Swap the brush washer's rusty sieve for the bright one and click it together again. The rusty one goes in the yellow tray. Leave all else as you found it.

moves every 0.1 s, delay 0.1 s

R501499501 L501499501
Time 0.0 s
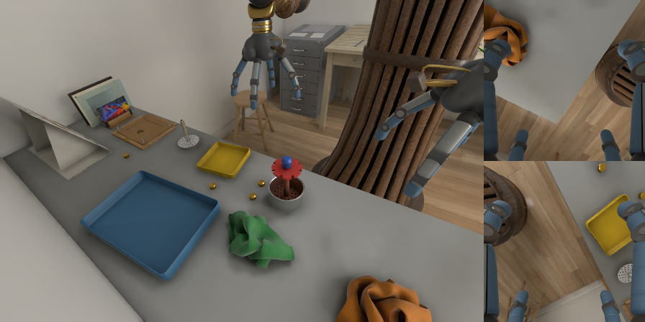C540 R509586437497599486406501534195t500390679i609500679m500609679r391500679e553536540 L583578332489599501438493578195t500610679i610500679m500390679r390500679e682533375

Re505503495
Re514507489
Re519509485
Re519509484
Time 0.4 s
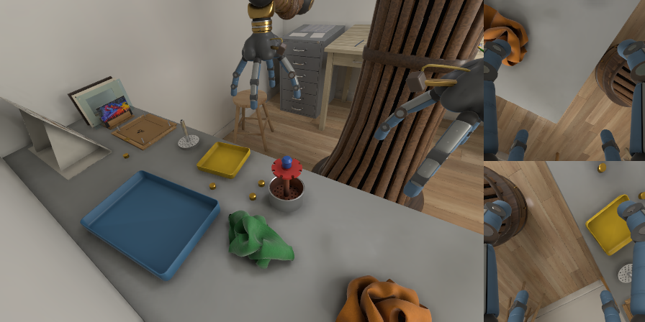C540 R508585437497599486406502534195t500390679i609500679m500609679r391500679e556537538 L583578333489599501438493578195t500610679i610500679m500390679r390500679e682533375

R501500501e518509484
Re518508483
Re518507483
Re517506483
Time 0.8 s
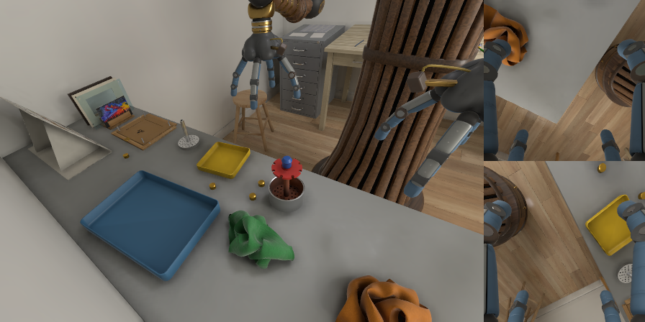C540 R508585437497599486406502534195t500390679i609500679m500609679r391500679e565541532 L583578332489599501438493578195t500610679i610500679m500390679r390500679e682533375

Re516505484
Re514504484
Rt500502500i498500500m500498500r502500500e513504484 Lt500498500i498500500m500502500r502500500
R501499499500498500500t500508500i492500500m500492500r508500500 L500500502499501501500t500492500i492500500m500508500r508500500
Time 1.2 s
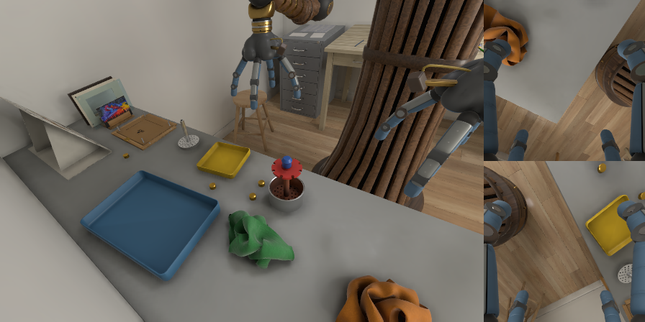C540 R509586437497599486406502534195t500390679i609500679m500609679r391500679e572543527 L583578332489599501438493578195t500610679i610500679m500390679r390500679e682532375

R501499495500496500500t500512500i488500500m500488500r512500500 L499501503499502501500t500488500i488500500m500512500r512500500
R502498491501492501500t500510500i489500500m500489500r511500500 L497502505498503502500t500489500i489500500m500511500r511500500
R502497486501488501500t500508500i489500500m500489500r511500500 L496503507496505503500t500492500i489500500m500511500r511500500
R502497482501486501500t500505500i489500500m500489500r511500500 L495504509495507504500t500495500i489500500m500511500r511500500
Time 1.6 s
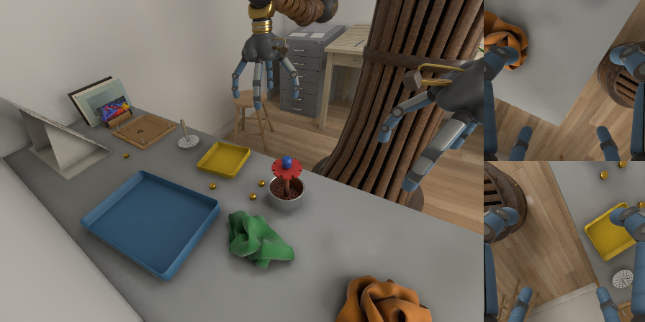C540 R509585434498599487403501525173t500403679i596500679m500596679r404500679e575544521 L581579334486599498442493581173t500596679i596500679m500404679r404500679e683533377

R504498481501485501500t500505500i489500500m500489500r511500500 L493505511495508505500t500495500i489500500m500511500r511500500
R505498480501483502500t500506500i489500500m500489500r511500500e527498446 L493506511494509505500t500494500i489500500m500511500r511500500
R504497479502482502500t500507500i489500500m500489500r511500500e520495451 L492506512493510506500t500493500i489500500m500511500r511500500
R502496479502482502500t500508500i489500500m500489500r511500500e513493456 L491506514493510506500t500492500i489500500m500511500r511500500
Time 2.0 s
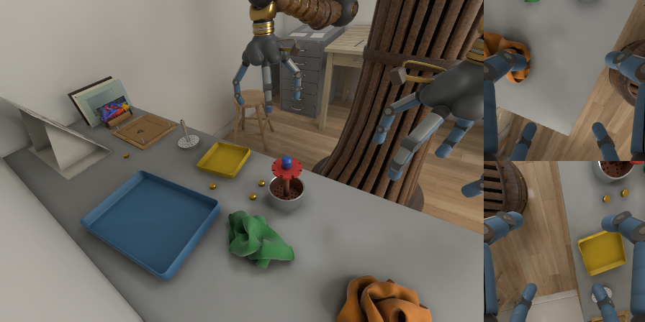C540 R511584424500599487400500499152t500411679i582500679m500582679r418500679e586544501 L578582337479597492454498588152t500589679i583500679m500417679r417500679e686535382

R501496479501483502500t500509500i489500500m500489500r511500500e508492464 L491507514493510506500t500491500i488500500m500512500r512500500
R502497478501483502500t500509500i489500500m500489500r511500500e504492470 L491507513493511506500t500491500i488500500m500512500r512500500
R503497478501482502500t500509500i488500500m500488500r512500500e501493473 L491507513493511506500t500491500i488500500m500512500r512500500
R502496479501482502500t500509500i488500500m500488500r512500500 L491507513494510507500t500491500i488500500m500512500r512500500
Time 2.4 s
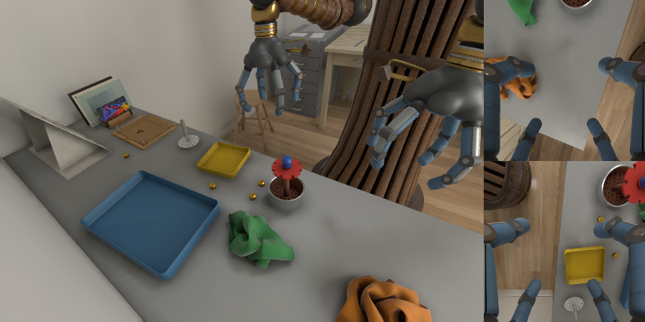C540 R512583414501599490404498472127t500422679i569500679m500569679r431500679e590541485 L573585342469594485469505595127t500578679i569500679m500431679r432500679e692536386

R502496479501482501500t500509500i488500500m500488500r512500500 L492507513494510507500t500491500i488500500m500512500r512500500
R503497479501482501500t500511500i487500500m500487500r513500500 L491506513493510506500t500489500i488500500m500512500r512500500
R503497479500482501500t500512500i487500500m500487500r513500500 L491506513493510506500t500488500i487500500m500512500r513500500
R502497479500482501500t500512500i487500500m500487500r513500500 L491507513494511506500t500488500i487500500m500513500r513500500
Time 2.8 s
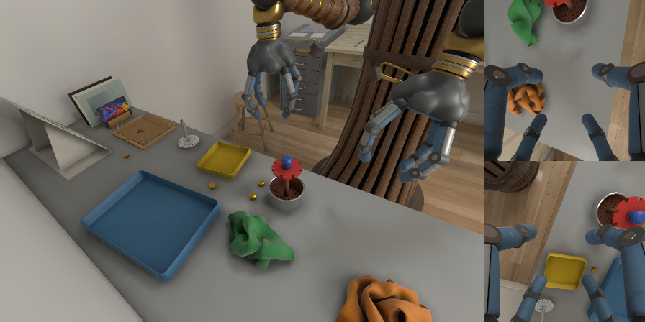C540 R513582404502600492416498445100t500435679i554500679m500554679r446500679e590538475 L568589347458589481483513598099t500565679i554500679m500446679r446500679e698534385

R502497479501483502500t500513500i494500500m500494500r506500500 L492507513494511506500t500487500i487500500m500513500r513500500e511490485
R503496478501483502500t500513499i494500499m500494499r506500499 L491507513493511507500t500487500i487500500m500513500r513500500e510486477
R503496479501482501500t500513499 L491507512493510507500t500487500i487500500m500513500r513500500e508487480
R503496479500482501500t500504498i490500497m500490497r510500497 L491507513494510506500t500487500i487500500m500513500r513500500
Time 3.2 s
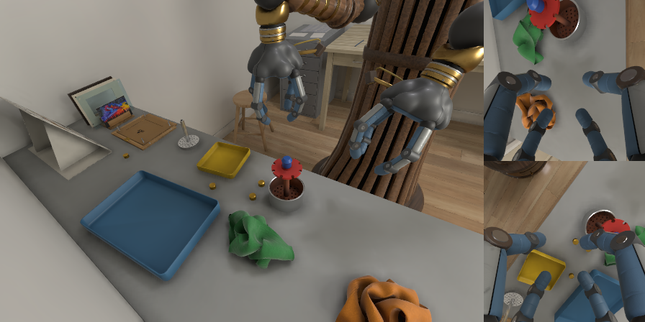C540 R515580394502600494435497424073t500451679i544500679m500544679r456500679e589535467 L563592352447582479498523597067t500548679i538500679m500461679r462500679e704530379

R502497479500482501500t500499500i499500500m500499500r501500500 L492507513494511506500t500487499i487500499m500513499r513500499
R502497480501482501500t500500501i501500500 L491507513493511507500t500487499i486500499m500514499r514500499
R503496480501482501500t500511497i489500496m500489496r511500496 L491507512493510506500t500488500i488500500m500512500r511500500
R503496479500482501500t500500501i502500501m500502501r498500501 L491507512493510506500t500489500i494500500m500505500r506500500
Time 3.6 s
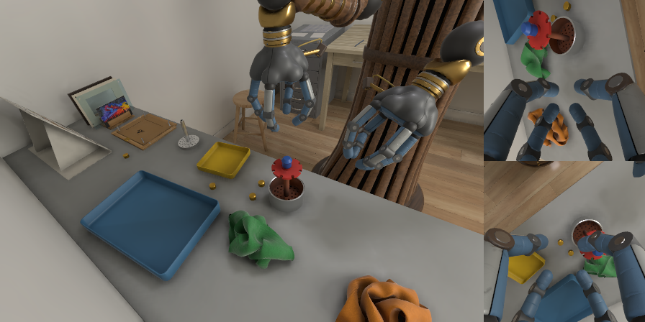C540 R516579384503600497459498409067t500455679i541500678m500541678r459500678e586531460 L558595357436575480511534594035t500532679i523500679m500477679r477500679e706527376

R502497479500482501500t500499501i502500501m500502501r498500501 L491507513493511507500t500488500i496500499m500504499r504500499
R502497479501482502500t500498502i507500503m500507503r493500503e496489482 L491507513493511506500t500497498i493500496m500508496r508500496
R502496479501482502500m500503501r497500501 L491507512493511506500t500501500i499500500m500501500r501500500
R503497478500482501500 L492507512494510506500t500497501m500500501
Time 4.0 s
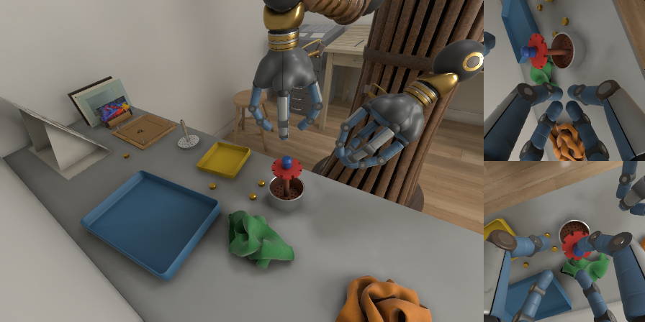C540 R518578374501600499486499401065t500457679i541500679m500541679r459500679e584527454 L553599362427567484522545586017t500521678i515500677m500485677r485500677e706527374

R503499479500483501500i501500500 L492507512494509506500t500490496i490500494m500510494r510500494
R503508483500485501500 L492506510495508505500t500499500i501500500m500499500r499500500
R502518488500489501500 L494504508496507504500t500501500i502500501m500498501r498500501
R501520494500494500500 L496502506497505503500t500494498i492500496m500509496r508500496
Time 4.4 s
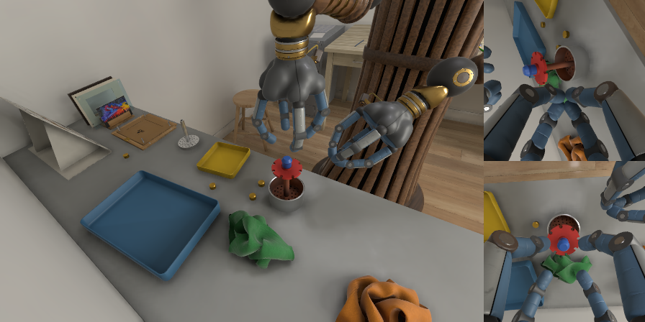C540 R519581365500600500511500401064t500458679i542500679m500542679r458500679e582523448 L549602366420559488529555578011t500518677i513500677m500486677r487500676e704527373

R500516499 L498502504497503502500t500483491i477500486m500523486r522500486
R500509501 L499500504t500501502i504500502m500496502r496500502
L500499503500501500500
R501499502
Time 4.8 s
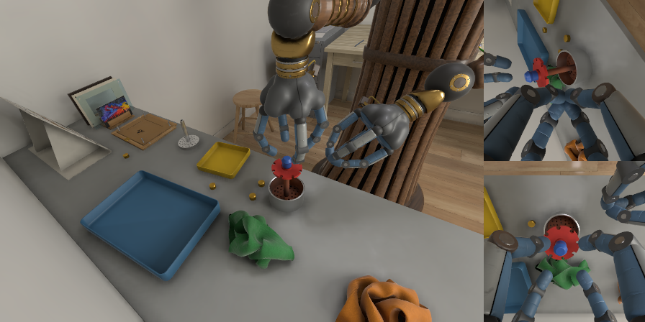C540 R519587364500600500514500401064t500458679i542500679m500542679r458500679e581523448 L548602367419557490531558575008t500515677i512501676m500488677r488501676e704527373

hold
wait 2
R500499502
R500498503 L501499502
R500498503
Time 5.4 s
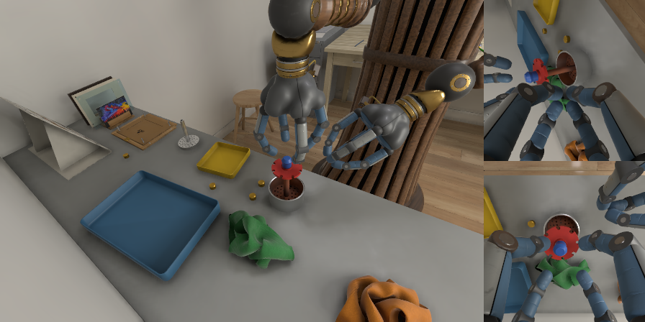C540 R519587364500600500514500401064t500458679i542500679m500542679r458500679e581523448 L548602367419557490532558575015t500518679i517500679m500483679r483500679e703526372

L500499502
hold
hold
R499502502t500504500i496500500m500495500r505500500 L497502501
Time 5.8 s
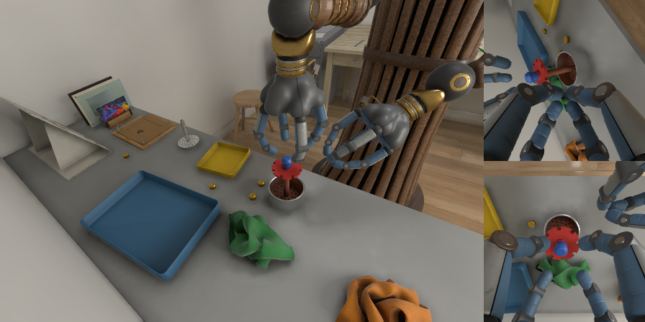C540 R519587364500600500514500401064t500458679i542500679m500542679r458500679e581523448 L548602368419557490532558575015t500518679i517500679m500483679r483500679e703526372

R498506502t500506500i495500500m500494500r506500500 L493506501
R497512503i495500500 L487512501
R496516503t500506500i494500500m500494500r506500500 L482516501
R497518502t500505500i495500500m500494500r506500500 L481517502
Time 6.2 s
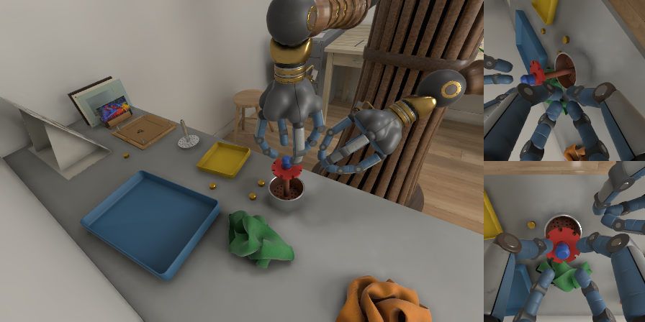C540 R518591365500600500514500401053t500464679i537500679m500536679r464500679e580523448 L544607367419557491532557575015t500518679i517500679m500483679r483500679e699528373

R498518502t500505500i494500500m500494500r506500500 L482516501
R500513502t500505500i494500500m500494500r506500500 L482513501
R501508502t500505500i494500500m500494500r506500500 L483511501
R501503501t500505500i494500500m500494500r506500500 L484509500
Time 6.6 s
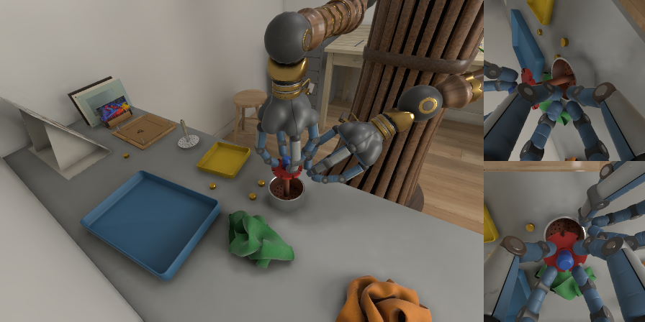C540 R517598365500600500514500401039t500470679i531500679m500529679r471500679e579524449 L535614367419557491532557575015t500518679i517500679m500483679r483500679e689531375

Rt500505500i494500500m500494500r506500500 L485507500
Rt500505500i494500500m500494500r506500500 L490507501
Rt500506499i494500499m500494499r506500499 L494506501
Rt500506499i494500499m500493499r507500499 L498503501
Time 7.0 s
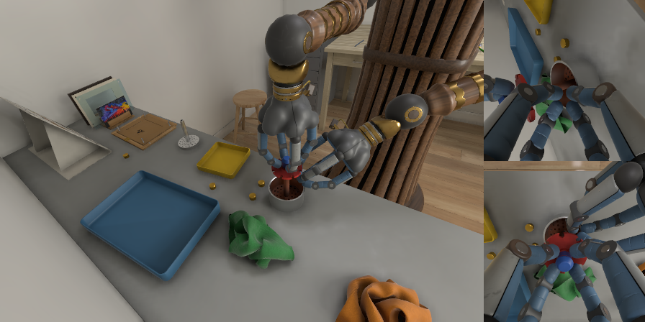C540 R517599365500600500514500401026t500477679i524500679m500522680r478500680e579524449 L529618366419558490532558575015t500518679i517500679m500483679r483500679e682533376

Rt500505500i494500500m500497500r503500500
Rt500500499i499500500m500498499r502500499 L501499501
Rt500509495i486500492m500484491r516500491
Rt500518488i473500482m500471481r529500481
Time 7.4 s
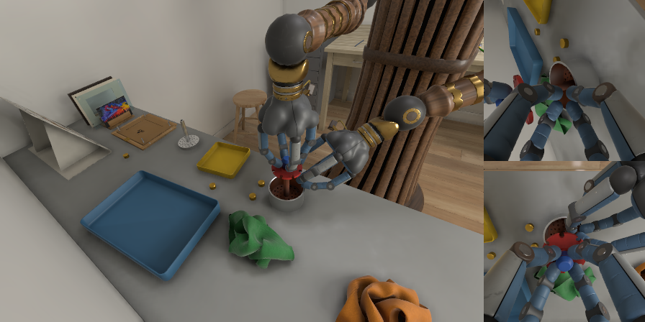C540 R517599365500600500514500401022t500479679i520500680m500521680r479500680e579524449 L529618366419557490532558575015t500517679i517500679m500483679r483500679e681533377

Rt500525484i466500475m500463473r537500473
Rt500521487i470500479m500467478r533500478
Rt500515491i477500485m500475484r526500484
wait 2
R500496502
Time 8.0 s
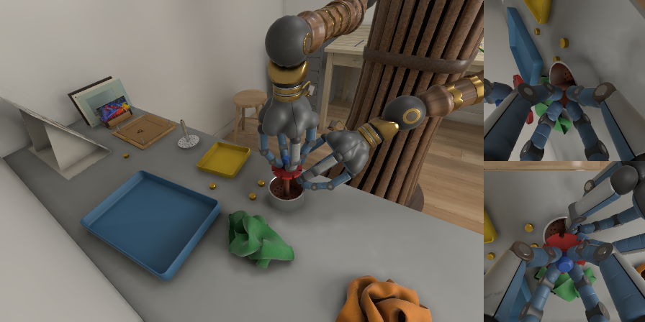C540 R517599365500600500514500401018t500481678i519500678m500519678r481500678e579524449 L529618366419557490532558575015t500517679i517500679m500483679r483500679e681533377

hold
R501496501t500517490i475500484m500473483r527501483
Rt500519488i471500481m500470480r531501480
Rt500522486i468500478m500467477r534501477
Ri467501476m500465475r535501475
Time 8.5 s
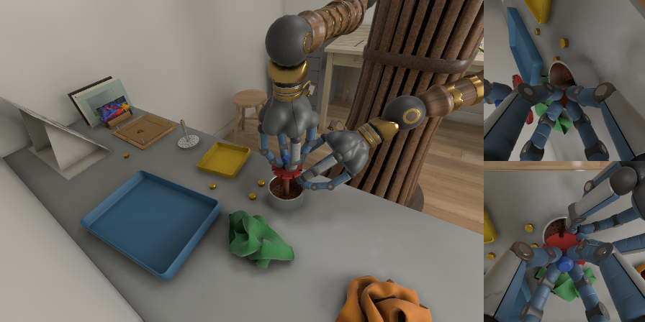C540 R517599365500600500514500401018t500481677i519500678m500519678r481500678e579524449 L529618366419557490532558575015t500517679i517500679m500483679r483500679e681533377

L500501501
Rt500522486 L500503501
R500495502 L500506502
R500492502 L500509501t500501500
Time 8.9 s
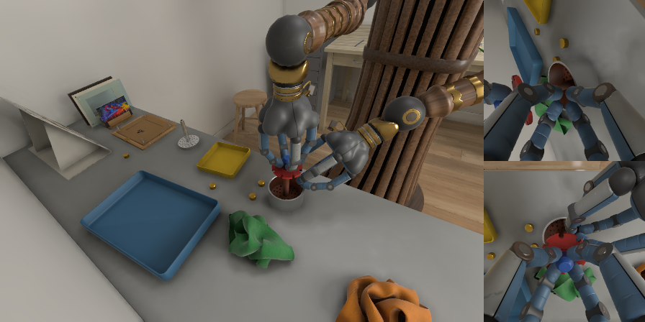C540 R517599365500600500514500401017t500481677i519500678m500518678r482500678e579524449 L529619366419557490532558575013t500516678i517500679m500483679r484499678e681534377

R500488501 L501511500t500504501
R501490501 L501512500t500506503r496505502
R500492501t500520488i470501480m499468479r532500479 L501511500t500509505r494506504
R499493501t500515492i477501486m499475485r525500485e502498495 Lt500512507r492507505
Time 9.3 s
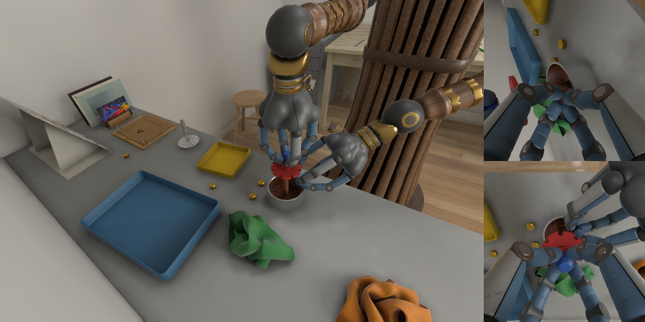C540 R518595365500600500514500401017t500482677i518500677m500518678r482500678e579524449 L529620366418557490531558575007t500509674i517500679m500482679r488494676e680534378

R499495501t500515491e502498496 Lt500514508r491507505
Lt500516509r490508506
Lt500518509r489509506
Lt500520510r488510506
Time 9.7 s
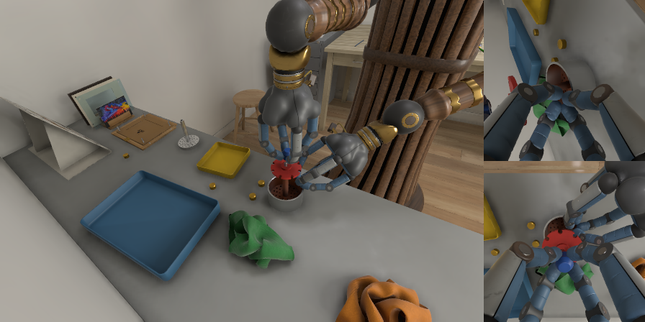C540 R518593365500600500514500401018t500481678i519500678m500519678r481500678e580523448 L529620366418556491531558575007t500509674i517500679m501482679r488493676e680534378

Lt500522510r486511506
Lt500523511r485512507
Lt500525511r484513507
R499501500 Lt500526512r483513507
R498501500 Lt500527512r482514507
Lt500528512r482515507
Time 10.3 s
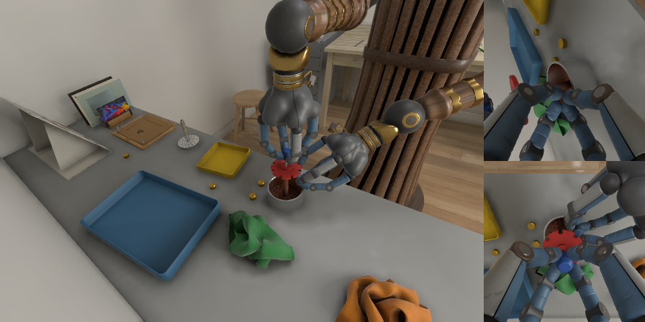C540 R518593365500600500514500401018t500481678i519500678m500519678r481500678e580523448 L529620366418556491531558575009t500511675i517500679m500482679r488496677e680534378

Lt500529511r481516507
Lt500530511r480516507
Lt500530511r479516507
R500497501 L500508502t500533510i502500500m500498500r476516507
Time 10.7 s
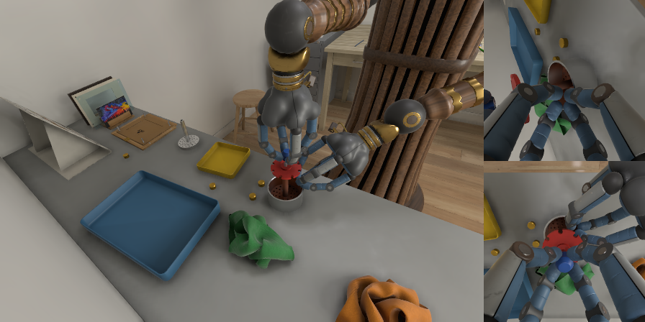C540 R517593365500600500514500401018t500481678i519500678m500519678r481500678e579523448 L529619366418556490531558575011t500513677i517500679m500482679r486498677e680534377

R500492501 L500501502t500533510r475516507
R499484506 L500498504t500531509r476514506
R498477513 L501499504r479511505
R496482526t500518489i474501483m499472482r528501482 L502501504t500519506r483509504
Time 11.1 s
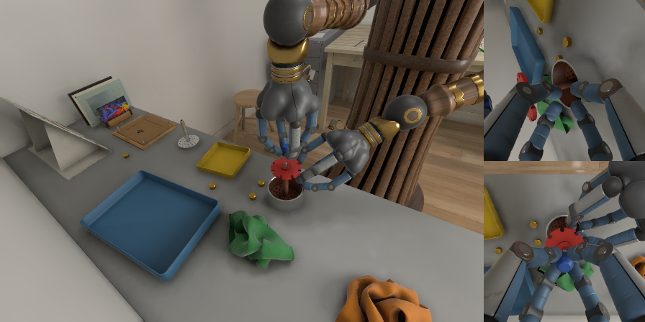C540 R517588366500600500514500401018t500481678i519500678m500519678r481500678e580524448 L529617365418557490531558575027t500527681i519500679m500481679r476506680e681533376

R493493539t500520488i471501481m499469479r531501479 L501502504t500501500i497500498m500503498r498500500
R492509545t500522486i468501478m499465476r535501476 L501503503t500485494i490500495m500511494r515494494
R492522543i467501477m499465475r535500475 Lt500469487i482500490m500519490r524495489
R493531537i468501478m499466476r534500476 Lt500472485i476500484m500524484r531495482
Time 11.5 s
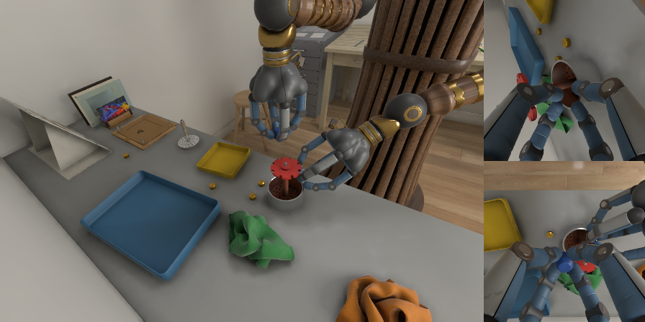C540 R513588382500600500514500401017t500482677i518500678m500519678r482500678e581530459 L529617366419557490532558575017t500523680i513500676m500487675r480503678e681533376

R495537532t500516490i475501484m499473483r527501483e502510522 Lt500502502i509499505m501491505r495498504
R496540528t500515491i477501486m499475484r525501484 Lr491498505
R496541526t500516491i476501485m499474484r526501484 L501499501i510499505
R496542525t500519489i472501482m499470481r530500481 L504498502
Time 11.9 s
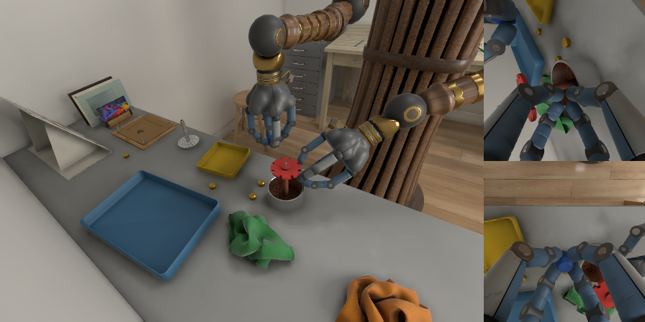C540 R510605395500600500514500401018t500482677i519500678m500519678r481500678e581536470 L529617366419557490532558575016t500518679i517500678m500483678r483500678e681533376

R496543522t500521487i469501479m499467477r533500477 L510497502
R497541516t500523485i467501477m499465475r535500475 L518492502499501499500
R500538508 L526485502498503497500
R501530503r535501475 L525478502497507494500
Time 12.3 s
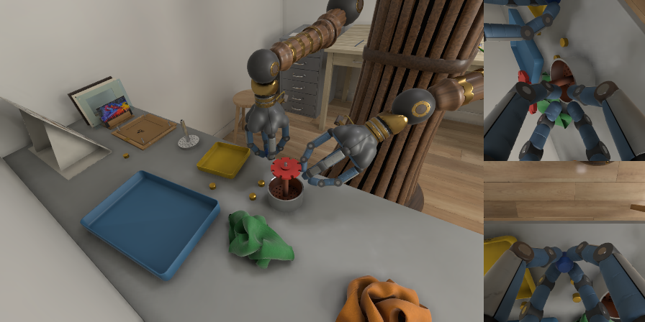C540 R508624403501600500514500401017t500482677i518500678m500519678r482500678e580538477 L535614367419558491533558574019t500520679i520500679m500481679r480500679e686532376

R501520501 L518473501496511491500e502466446
R500513501 L510472501495512490500e490461444
R500509501t500522486i468501478m499466476r534500476 L505474502495511490500e482461448
R500505501t500519488i471501481m499469479r531500479 L503480503497509493500e482468460
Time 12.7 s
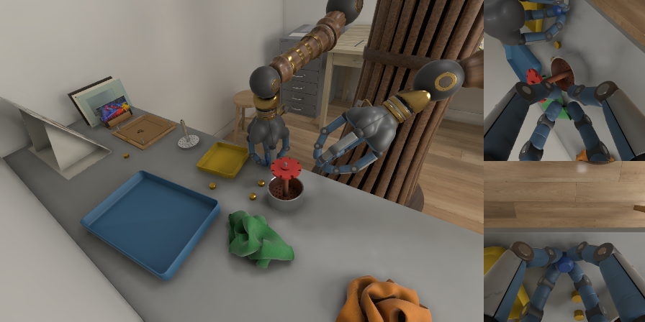C540 R508633403500600500514500401017t500482677i518500678m500519678r482500678e579538476 L542603367427568498551557565019t500520679i520500679m500481679r480500679e691520357

Rt500515491i477501486m498475484r525500484 L502487503498506495500
Rt500517490i474501484m498472483r527501483 L501492502
Rt500518489i473501482m498471481r529501481
Rt500515491i477501485m498475484r525501484 L500499501500501500500
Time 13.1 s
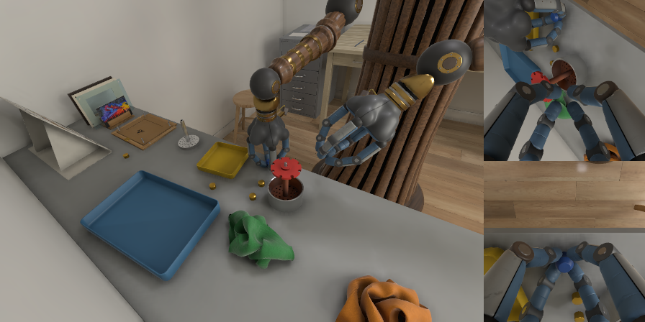C540 R508634403500600500514500401018t500482677i519500678m500519678r482500678e579538476 L543599368431573501559555559019t500520679i520500679m500481679r480500679e687510346

hold
Ri477501486
Rt500516491i476501485m499474484r526501484 L500499502
Rt500511494i483501491m499482490r518500490 Lt500503500i504500500m500496500r497500500
Rt500503499i496500498m500495498r505500498 L498499501499501499500t500509500i509500500m500490500r491500500
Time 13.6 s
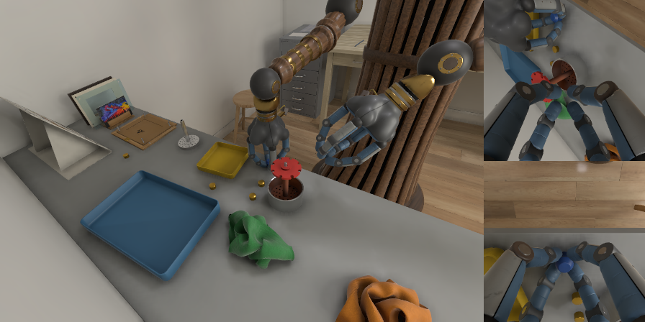C540 R508634403500600500514500401018t500482677i519500678m500519678r482500678e579538476 L543599368431573502559555559019t500520679i520500679m500481679r480500679e686510345

Rt500499500i501500500m500501500r499500500 L496498501498503497500t500514500i514500500m500486500r486500500
Rt500499500m500501500r499500500 L493496500497506495500t500517500i517500500m500483500r483500500
Rt500499499i501500499m500502499r498500499 L490495500496508493500t500517499i518500500m500482500r481500500
Rt500498499i502500499m500502499r498500499 L487494500496510491500t500517499i519500500m500481500r481500500
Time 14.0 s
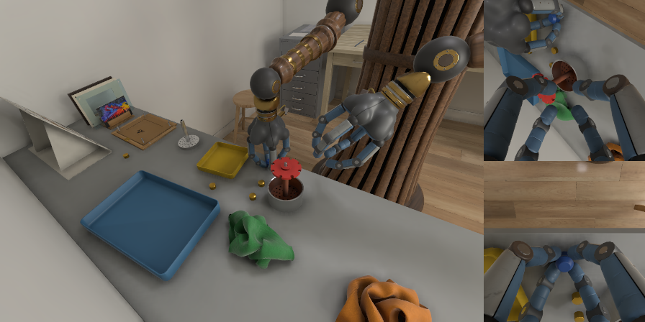C540 R508634403500600500514500401022t500479678i521500678m500520679r480500679e579538476 L542598368435576503564553555046t500534679i532500679m500468679r468500678e681505340

Rt500493500i507500500m500508500r491500500 L486493500495512489500t500517500i519500500m500481500r481500500
Rt500489501i511500501m500513501r487500501 L485492501494513489500t500517500i518500500m500482500r482500500
Rt500491501i508500501m500514501r486500501 L485492501494512489500
Rt500493501m500511501r489500501 L485492501495512489500e438452492
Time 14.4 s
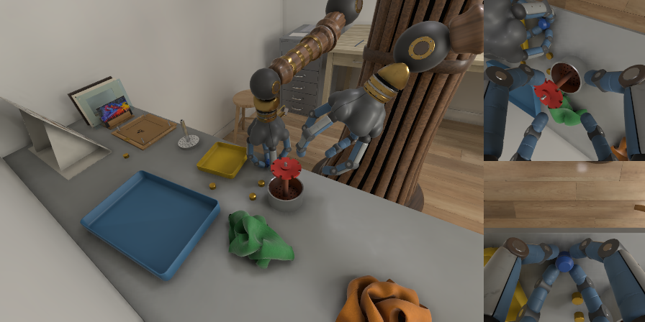C540 R508634403500600500514500401034t500473678i527500678m500527678r473500678e579538476 L536596367448585508580546538091t500556679i555500679m500445679r445500678e659488329

Rt500496501m500507501 L485492500495512489500e439454499
Rt500501500i497500499m500500499r500500499 L485492500494512489500e443460506
Rt500510496i487500494m500485494r515500494 L486493500494512489500
Rt500519491i475500486m500472487r528500487 L485492501494512489500
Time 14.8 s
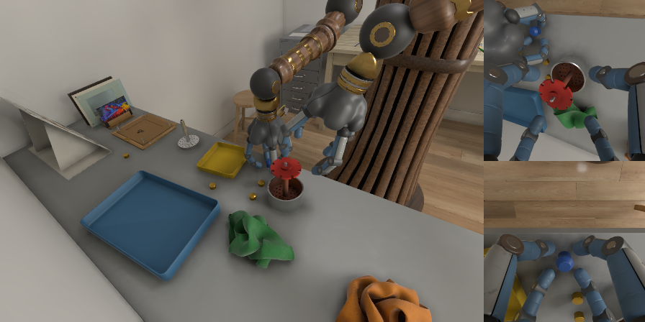C540 R508634403500600500514500401049t500467679i531500678m500536678r464500678e579538476 L530593366465593509592533519103t500562678i561500679m500439679r438500678e634469326

Rt500522487i470500481m500467482r533500482 L485492501494512489500
Rt500491504i513500506m500510506r491500506 L485493501495512489500
Rt500486507i517501509m500515509r487501508 L485494501495512489500
Rt500485508i519501509m500517509r486501508 L486496501494512490500
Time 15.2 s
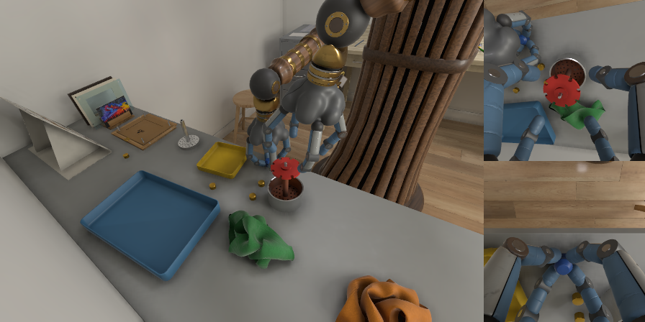C540 R508634403500600500514500401022t500479673i519499672m500520673r478499673e579538476 L523590365482598507598518499104t500562678i561500679m500439679r438500678e616460332

Rt500495502i508500503m500507503r494500503 L487500501494511491500e468502526
Rr497500501 L490509501496508492500e473508526
L493515501497505495500
Rt500501500m500501500 L498515501498503498500
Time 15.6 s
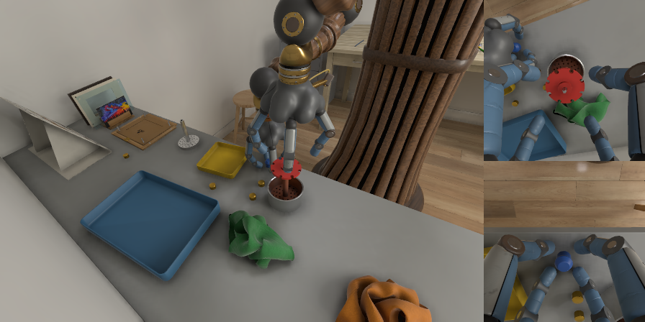C540 R508633403500600500514500401047t500467679i534500680m500533680r467500680e579538476 L518591365498600502598502482104t500562678i561500679m500439679r438500678e602460342

Rt500501500i500500499m499500500r499500500 L500510500
Ri499500500
Ri499500500 L501500500
R501501502i498500500m499500500
